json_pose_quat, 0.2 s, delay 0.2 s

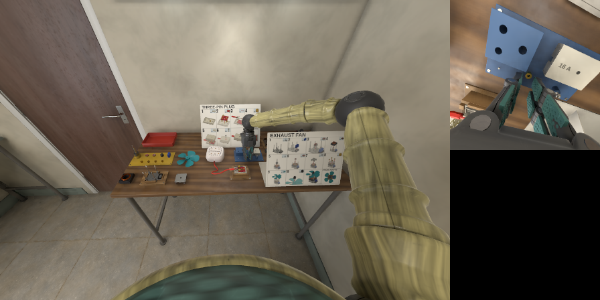R 825 -217 39, -21 -2 -98, 5 -100 1, 21. Camera 135 -8 708, 75 -7 -66, -9 -100 0
{"arm": {"position": [0.825, -0.217, 0.039], "rotation": [0.006, 0.994, 0.022, -0.106], "gripper": 0.021}}

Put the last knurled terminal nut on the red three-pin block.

{"arm": {"position": [0.825, -0.218, 0.033], "rotation": [0.006, 0.994, 0.022, -0.105]}}
